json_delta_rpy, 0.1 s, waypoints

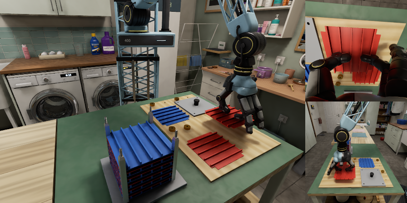R 665 391 72, 2 0 -100, 92 40 2, 24, tips 0 -25 158, 30 102 173, 0 22 160, -30 98 175. Base. Camera 1213 17 413, -89 7 -44, 7 100 1

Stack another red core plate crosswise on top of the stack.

{"arm": {"position": {"x": 9.7, "y": -16.2, "z": 57.8}, "rotation": {"roll": 0.0, "pitch": 0.1, "yaw": 0.0}, "grip": 0.06, "thumb": {"thumb_x": 0.0, "thumb_y": 4.9, "thumb_z": -2.2}, "index": {"index_x": 0.0, "index_y": -5.0, "index_z": 3.0}, "middle": {"middle_x": 0.0, "middle_y": -7.8, "middle_z": -3.3}, "ring": {"ring_x": 0.0, "ring_y": -3.7, "ring_z": 2.0}}, "base": {"forward": 0.1, "left": 0.0, "turn_left": 0.1}}
